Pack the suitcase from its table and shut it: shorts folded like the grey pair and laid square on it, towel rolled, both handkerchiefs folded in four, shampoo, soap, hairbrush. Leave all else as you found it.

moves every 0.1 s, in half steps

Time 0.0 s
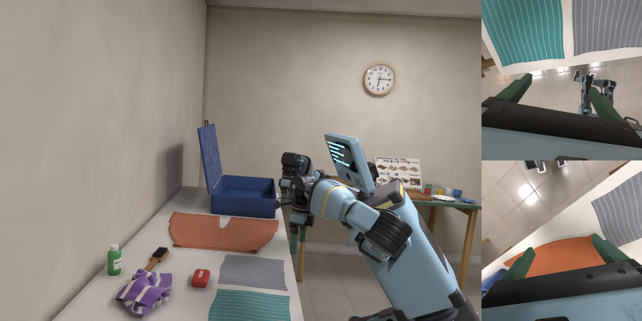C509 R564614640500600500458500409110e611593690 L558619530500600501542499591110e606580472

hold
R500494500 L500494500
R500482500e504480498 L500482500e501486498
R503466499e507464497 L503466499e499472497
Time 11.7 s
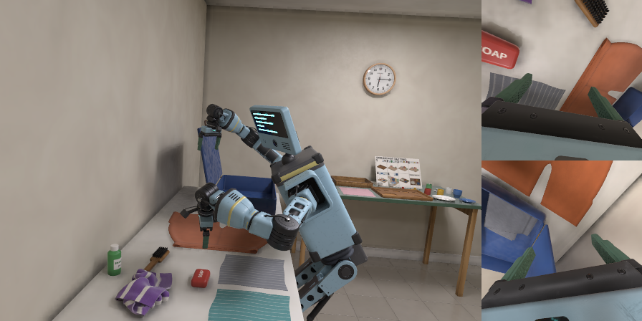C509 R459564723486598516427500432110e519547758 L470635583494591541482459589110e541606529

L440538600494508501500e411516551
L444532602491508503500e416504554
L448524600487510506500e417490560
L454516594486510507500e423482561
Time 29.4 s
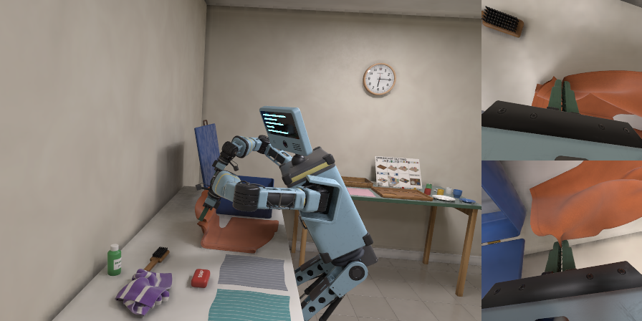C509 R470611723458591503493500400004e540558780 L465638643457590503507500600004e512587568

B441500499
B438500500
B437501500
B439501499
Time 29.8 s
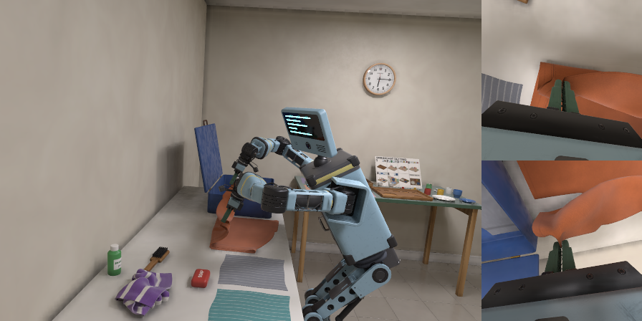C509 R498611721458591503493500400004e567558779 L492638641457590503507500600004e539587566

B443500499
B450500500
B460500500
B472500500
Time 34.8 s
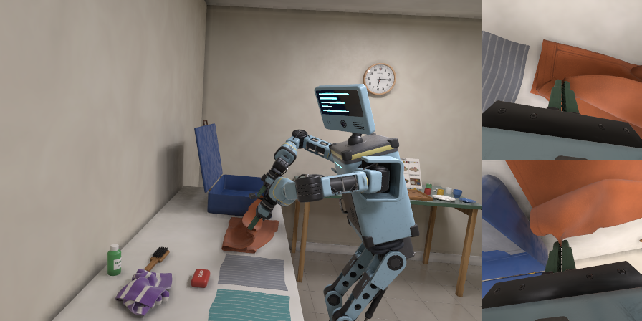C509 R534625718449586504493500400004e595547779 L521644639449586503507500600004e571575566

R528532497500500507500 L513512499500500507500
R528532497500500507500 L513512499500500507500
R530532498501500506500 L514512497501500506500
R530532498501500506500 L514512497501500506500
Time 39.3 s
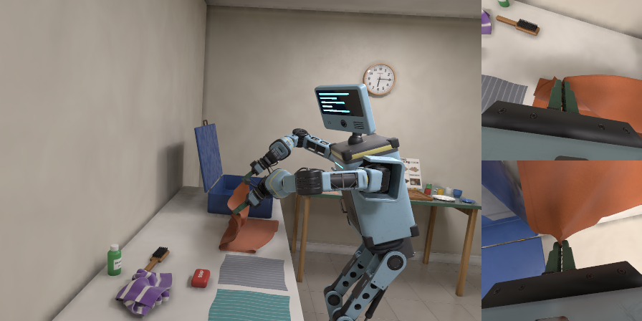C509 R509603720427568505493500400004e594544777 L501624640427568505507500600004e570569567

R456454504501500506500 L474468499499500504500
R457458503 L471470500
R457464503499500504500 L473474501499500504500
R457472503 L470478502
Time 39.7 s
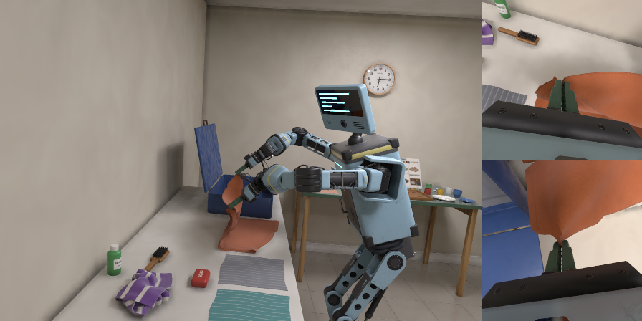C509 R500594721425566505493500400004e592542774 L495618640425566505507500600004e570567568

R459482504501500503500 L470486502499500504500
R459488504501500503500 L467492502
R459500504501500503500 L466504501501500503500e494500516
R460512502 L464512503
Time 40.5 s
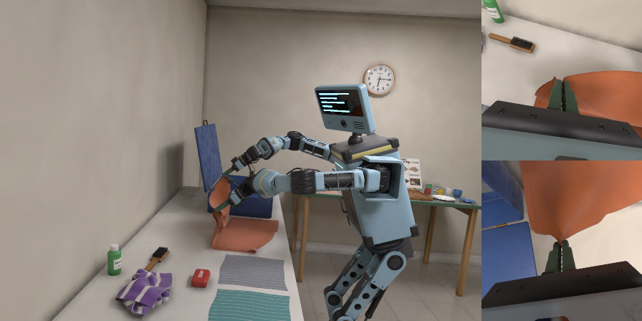C509 R482599722424564505493500400004e584548764 L480624641423564505507500600004e567571577

R469542503e482522476 L466544501
R479532503 L474532502
R490516501 L487514501
hold
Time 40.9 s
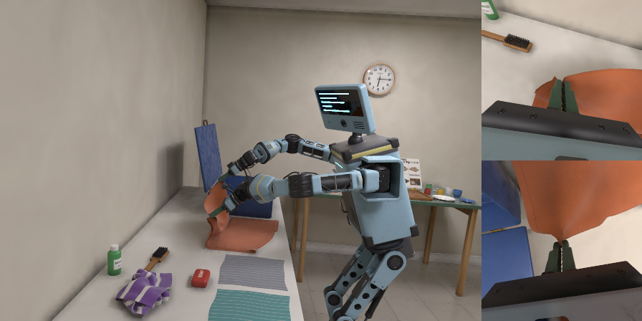C509 R477607722424564505493500400004e581552761 L474632641423564505507500600004e566576582

hold
R501500498 L501500498
hold
hold
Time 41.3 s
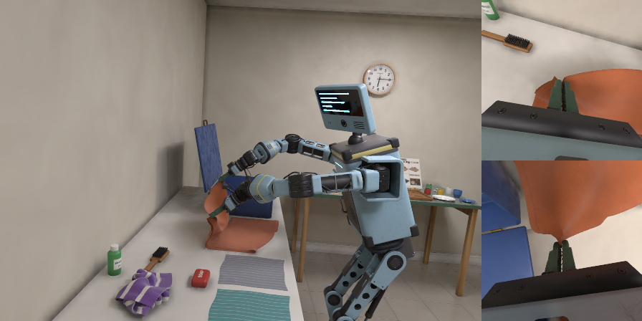C509 R477607722424564505493500400004e581552761 L474632641423564505507500600004e566576582

R500500500
hold
hold
R498500499
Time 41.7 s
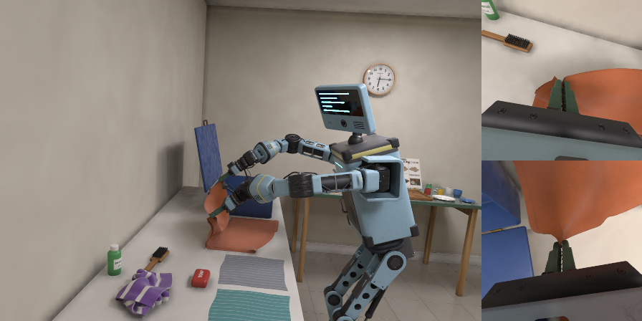C509 R477607722424564505493500400004e581552761 L474632641423564505507500600004e566576582

hold
R503502499 L503500499
R510508499 L506504499
R517516499 L512508501501500498500e501496496
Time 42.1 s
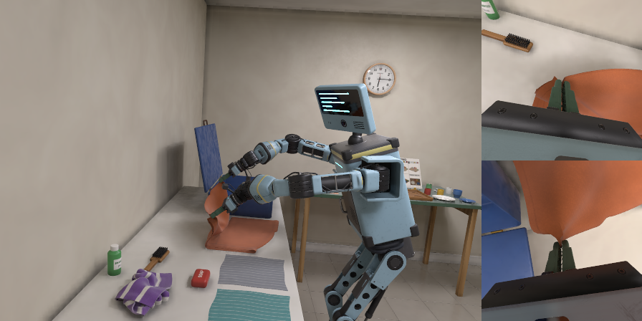C509 R478608722424564505493500400004e582552761 L475632641423564505507500600004e566576582

R526522501499500497500 L517514499
R532526500 L520514499
R533528498499500497500 L524518500
R534530496501500496500 L523518498
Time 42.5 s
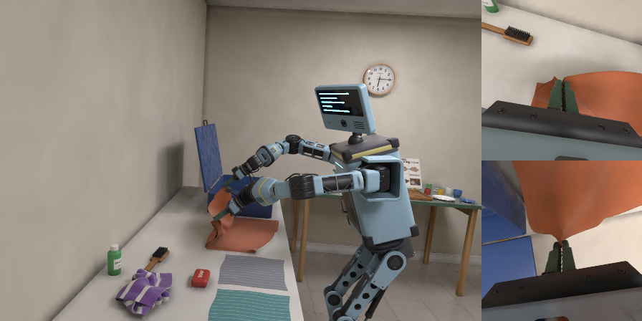C509 R484613722425566505493500400004e583554765 L479635641424565506507500600004e567577579

R534528496 L522516496499498497500
R536528497499500497500 L523516498
R534528499499500497500 L524516500
R533528498501500496500 L524518500
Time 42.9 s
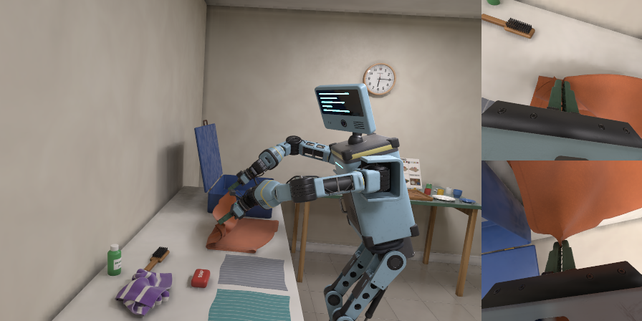C509 R493620721426568505493500400004e585555768 L485640641425565505506500600004e568579577

R533526498 L521516497
R536526497499500497500 L521514497499500497500
R536528497499500497500 L523514498e501498491
R536526497499500497500 L524514500e503500492
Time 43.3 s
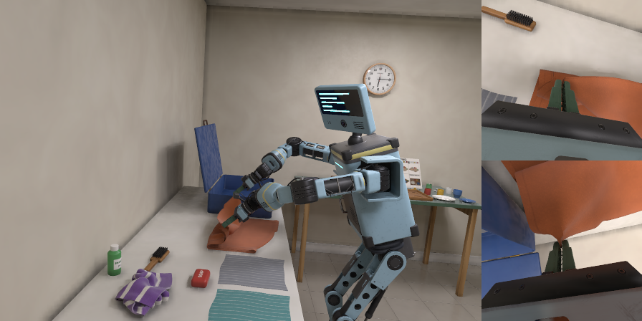C509 R500626720428569505493500400004e586558771 L490643640425566505507500600004e568580575

R536526497499500497500 L523514498e504504491
R536522497499500497500 L523512498
R537528498501500496500 L524516497499500497500
R536524497501500496500e506502509 L524514500
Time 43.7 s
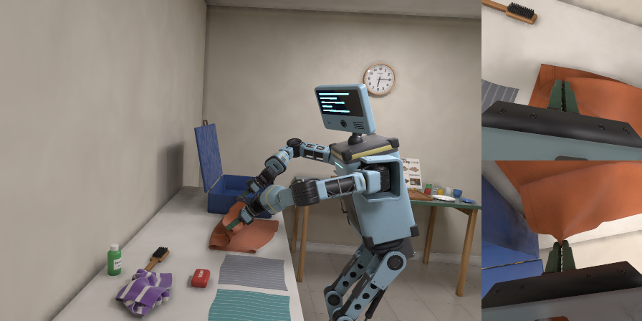C509 R508631720430571505493500400004e588560774 L495646640426567505507500600004e569581573

R537524496e504502505 L524514500499500497500
R537524496499500497500 L523514498
R537526498499500494500 L523512498
R537524498 L526514498499500497500
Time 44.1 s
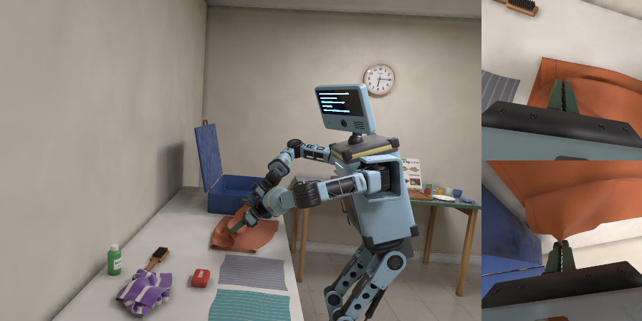C509 R516637719432573505493500400004e589561775 L500649639427568505507500600004e570583571

R538522497499500497500 L526514498
R538522497499500497500 L524512500499500497500
R537522498501500496500 L524512500
R537522498501500496500 L523512498501500498500
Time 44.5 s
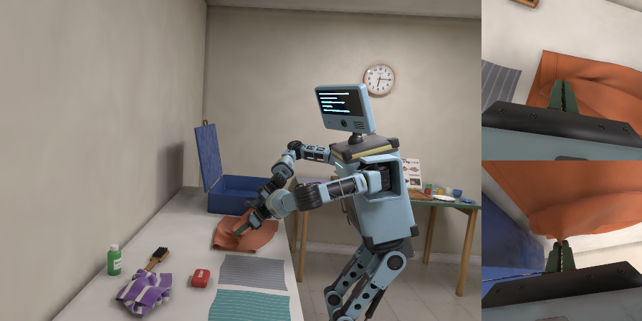C509 R524641719433574505493500400004e590564777 L505651639428569505507500600004e571584569

R538522497 L524512497
R539522495499500497500 L524510497499500497500e501500496
R540520498501500496500 L524510500e499498497
R540520498499500494500 L524508500499500497500
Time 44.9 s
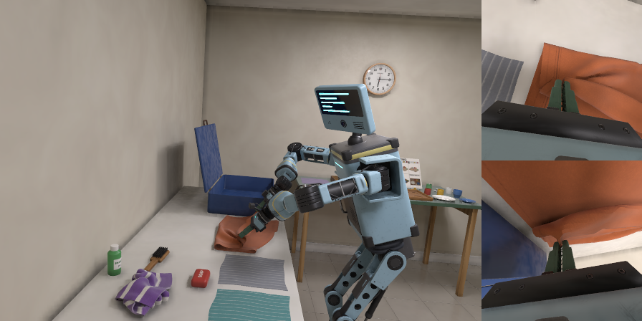C509 R532646718435576505493501400004e591567779 L510654639429570505507500600004e572585568

R540518498 L524508500
R540518498499500497500e503506502 L523508498
R541518496501500496500 L523508498
R539518495499500494500 L521506497
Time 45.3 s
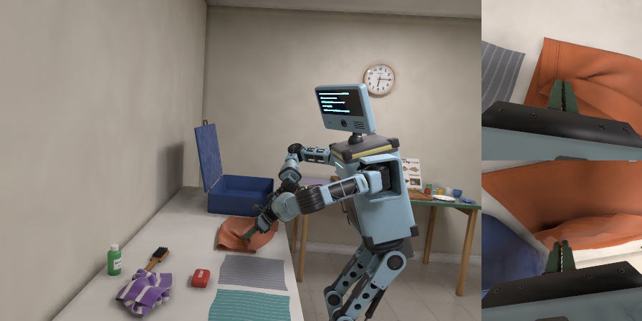C509 R542650718438578504493500400004e592568780 L516655638430571505507500600004e573586567

R541520496499500494500 L524508497
R540516498501500496500 L523506498
R543516497501500496500 L524506500
R543516497 L523506498
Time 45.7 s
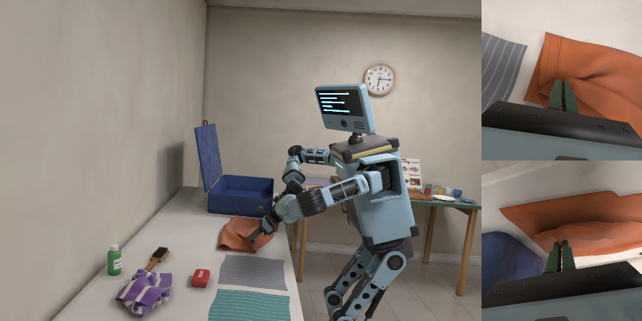C509 R551654717440580504493500400004e593571781 L521657638430571505507500600004e574588565

R543516497501500496500 L522506500
R538514497499500494500 L520504499
R530510498 L516504498e500498500
R520506499 L510502499
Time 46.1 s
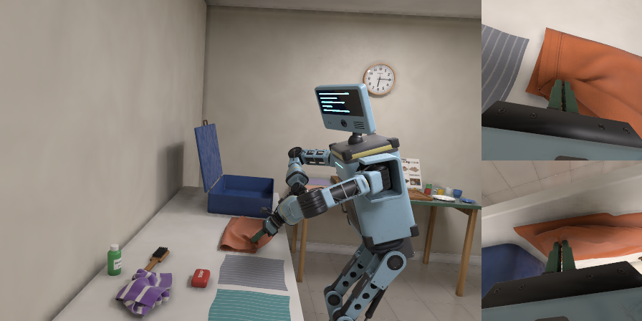C509 R559656716442582504493500400004e594574782 L525658638429571505507500600004e575589564

R510502499501500498500 L504500501
R503502499
hold
hold
hold
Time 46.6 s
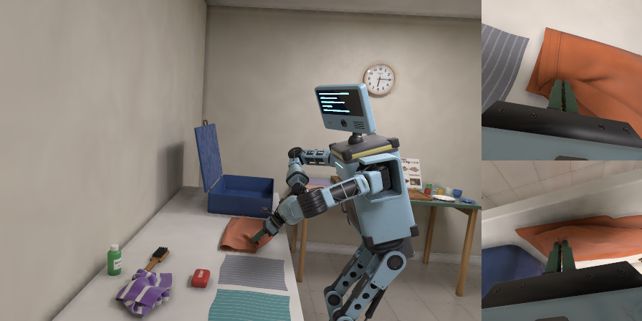C509 R559657716443582504493500400004e594575781 L525658638430571505507500600004e575589564

R500500500500500500540 L500500500500500500540
R500500500500500500540 L500500500500500500540
R500500500500500500537 L500500500500500500540
hold
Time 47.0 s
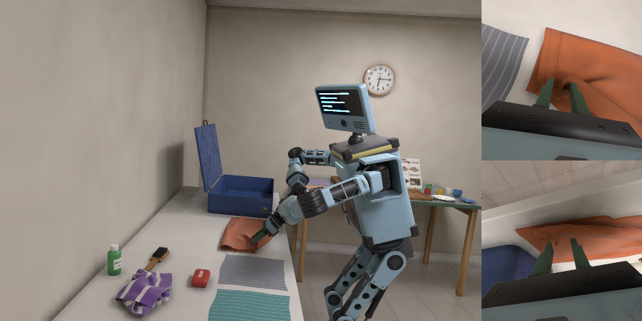C509 R559657716443582504493500400034e594575781 L525658638430571505507500600031e575589564

hold
hold
hold
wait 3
R507490500499500497500 L513488499499500497500
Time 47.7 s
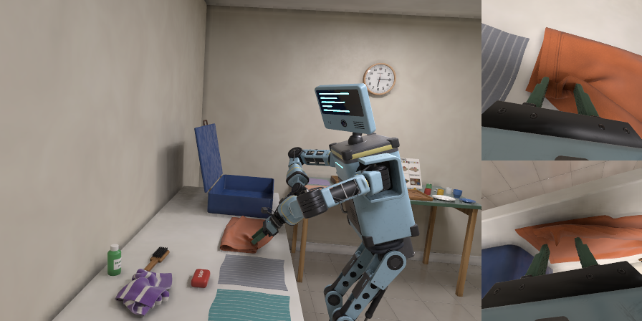C509 R560657716443582504493500400050e594575781 L526658638430571505507500600049e575589564

R516480498499500490500 L527476499500500493500
R521466497498500484500 L536462497501500488500
R521458497499502480500e501452503 L536454497498500484500
R514454497497502479500 L524450500499500480500
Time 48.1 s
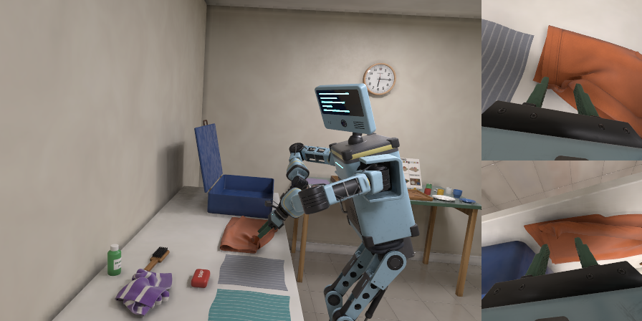C509 R564649716454588504493500400050e595568783 L533649637437577504507500600049e575584561

R506454494499500480500 L513452502498500477500e492454497
R502452494499500480500 L509450504498500474500e492452502
R502452494499500480500 L509448504498500474500e493456503
R499452494499500480500 L507450504500498476500e495460504
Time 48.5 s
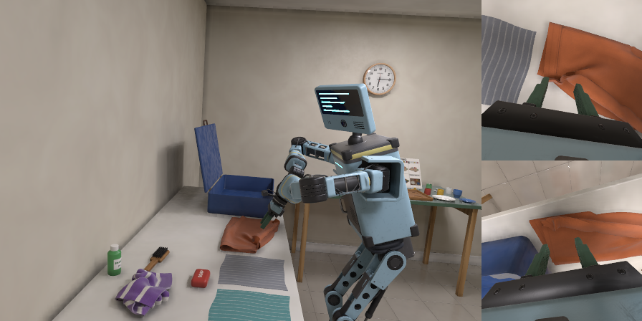C509 R565638715467594503493500400050e596558783 L535638637452588503507500600049e574574561

R498452492498500482500 L508452506500500476500
R495450489498500482500 L507450507498500474500
R492450490499500480500 L507450507498500474500
R489448491499500480500 L507448507498500474500
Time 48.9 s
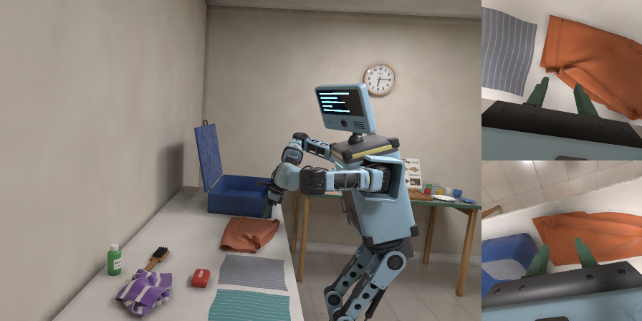C509 R563627713481598501493500400050e597550782 L537627639469595502507500600049e572567563

R487452491498500482500 L507450507500500476500
R487460491498500484500 L506460506501500481500
R490472493499500490500 L506472506500500486500
R495486497501500496500 L502486504
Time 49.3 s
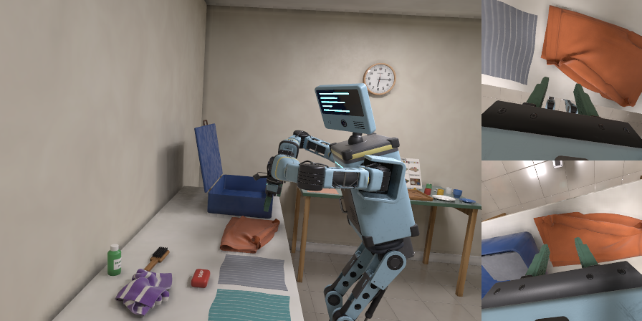C509 R561619711491600500493500400050e596547780 L538619640482598501507500600049e571563565

R498496499 L499494502499500497500
hold
R500500500 L500500500
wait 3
R499500502
hold
hold
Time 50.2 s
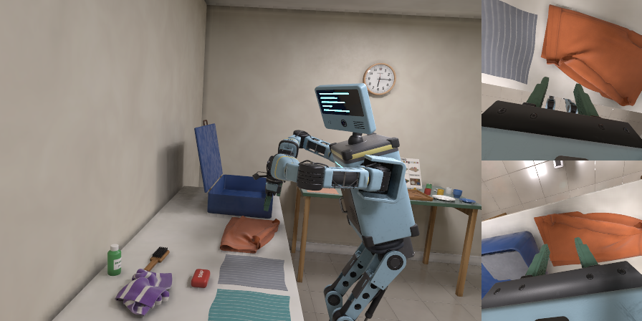C509 R561619711491600501493500400050e596546780 L538619640483599501507500600049e571563565

hold
R486510503500500500540 L485508504499500502540
R469520506501500503500 L471518512501500503500e492502516
R450532510500500507500e488510489 L456532519501500503500
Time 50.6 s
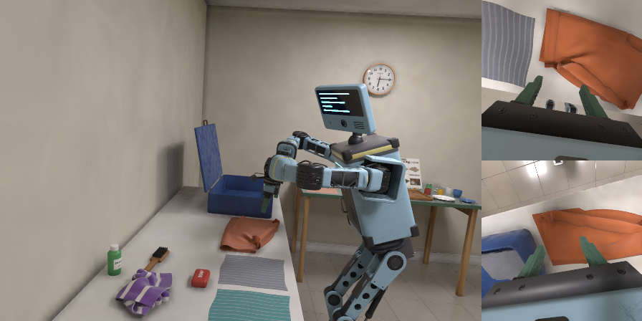C509 R556622712490599501493500400075e595548779 L534622642482598501507500600079e570563567

R439538512501500510500 L445540521499500504500
R439542512501500510500 L444544523501500506500
R445550511502500508500 L448550520501500506500
R447550508501500510500 L453552517501500506500
